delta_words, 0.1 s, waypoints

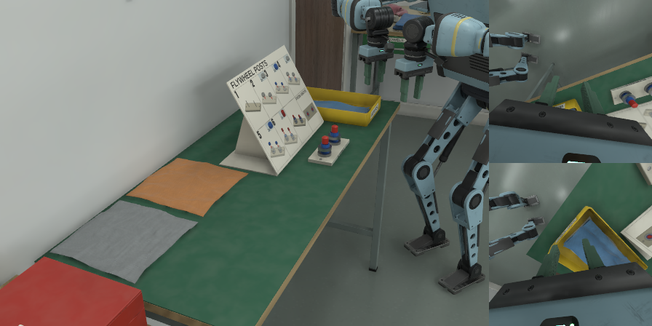R 421 576 1705, -1 100 1, -89 0 -45, 44. L 497 577 1535, -1 100 0, -90 -1 -45, 43. Base. Camera 721, -2 46 89, 100 4 0

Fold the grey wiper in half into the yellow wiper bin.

R left 1 L right 0 ccw 1 tipleft 1 B523539481
